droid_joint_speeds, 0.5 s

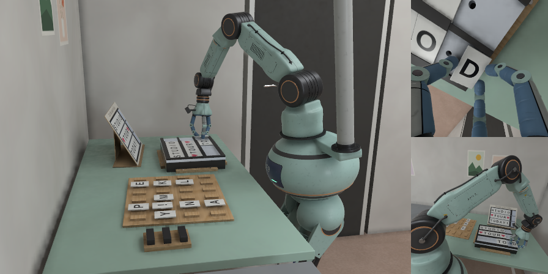R joints 64 46 92 19 45 12, 245 -468 62, 8 12 -99, 1 -99 -12, 39, tips 0 -44 147, 16 10 146, -16 10 146. Torso joints 290. Base. Camera 612 1329 541, -20 -94 -26, -98 21 0

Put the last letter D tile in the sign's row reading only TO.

[0.00, 0.00, 0.00, 0.00, 0.00, 0.00, 0.71, 0.000, -0.004, -0.002, 0.000, 0.000, 0.000, 0.001, 0.002, 0.002, 0.000, 0.000, 0.000, 0.000]
